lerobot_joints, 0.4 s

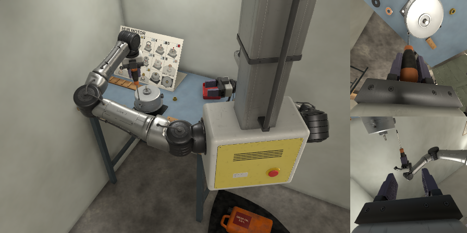R joints 46 28 -56 111 109 -33 -48, 452 60 1008, -2 100 0, -100 -2 0, 56. L joints 103 64 -86 98 98 -105 -140, 501 401 1096, 0 0 -100, 9 -100 0, 29. Torso joints 274. Base. Camera -666 279 1922, 72 -3 -69, -9 -100 -4
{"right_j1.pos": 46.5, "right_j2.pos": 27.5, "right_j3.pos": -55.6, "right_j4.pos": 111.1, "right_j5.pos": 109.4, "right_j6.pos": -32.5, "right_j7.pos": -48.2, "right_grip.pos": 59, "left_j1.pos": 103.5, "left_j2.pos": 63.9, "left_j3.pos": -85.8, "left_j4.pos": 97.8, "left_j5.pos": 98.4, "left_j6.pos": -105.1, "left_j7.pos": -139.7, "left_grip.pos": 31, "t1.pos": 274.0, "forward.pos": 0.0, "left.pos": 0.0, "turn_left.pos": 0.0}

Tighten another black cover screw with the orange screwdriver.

{"right_j1.pos": 46.6, "right_j2.pos": 27.5, "right_j3.pos": -55.7, "right_j4.pos": 111.2, "right_j5.pos": 109.4, "right_j6.pos": -32.5, "right_j7.pos": -48.1, "right_grip.pos": 59, "left_j1.pos": 106.1, "left_j2.pos": 61.2, "left_j3.pos": -87.2, "left_j4.pos": 93.4, "left_j5.pos": 99.0, "left_j6.pos": -106.2, "left_j7.pos": -92.3, "left_grip.pos": 26, "t1.pos": 273.4, "forward.pos": 0.2, "left.pos": -0.1, "turn_left.pos": 0.0}
